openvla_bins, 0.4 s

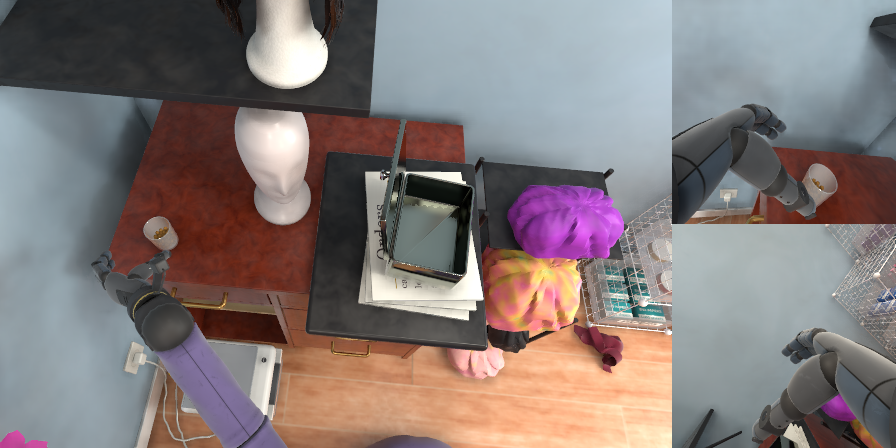R 475 61 521, -64 -70 32, 76 -51 40, 83, tips 17 -11 104, 26 92 107, 7 92 107. L -363 63 754, -9 -48 87, 99 -9 6, 83, tips 17 11 104, 26 -92 107, 7 -92 107. Camera 1601, 3 -45 -89

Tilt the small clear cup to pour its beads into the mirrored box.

128 128 128 128 128 128 255 128 128 128 128 128 128 128 128 128 124 136 140 128 126 130 255 128 128 128 128 128 128 128 128 128
